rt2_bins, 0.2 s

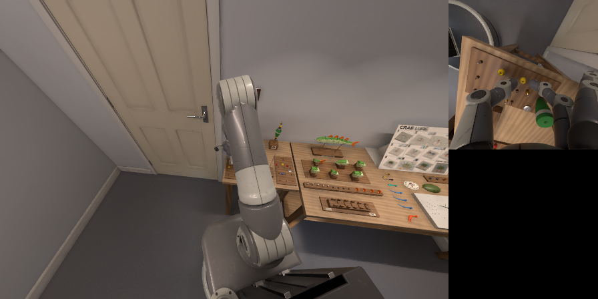R 573 -76 46, 0 0 -100, 100 -6 0, 21, tips 0 -23 176, 30 119 162, 0 21 178, -30 124 157. Camera 14 135 871, 61 -18 -77, -29 -96 0

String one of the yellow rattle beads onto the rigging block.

0 128 128 121 128 128 128 219 128 128 128 128 128 128 128 128 128 128 128 128
